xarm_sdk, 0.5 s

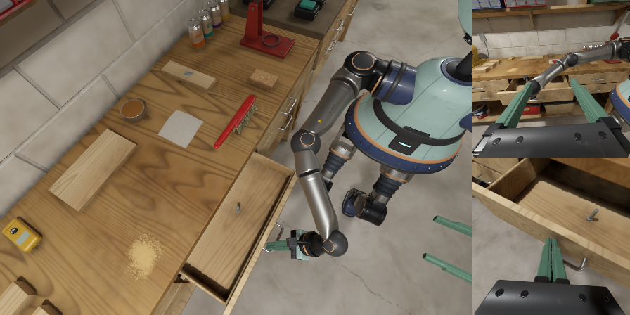R 615 -236 819, 29 -62 -73, -91 -42 -1, 0. L 467 65 1103, -4 -99 -16, -100 3 4, 80. Camera 740 -240 1664, -38 -28 -88, -50 86 -6
right.set_servo_cartesian([614.9, -235.7, 818.7, -179.5, -43.0, -65.7])
right.set_gripper_position(0)
left.set_servo_cartesian([467.0, 64.8, 1103.1, 166.5, -80.3, -78.5])
left.set_gripper_position(850)

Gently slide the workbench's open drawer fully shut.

right.set_servo_cartesian([614.2, -288.7, 817.4, -179.5, -44.3, -67.4])
right.set_gripper_position(50)
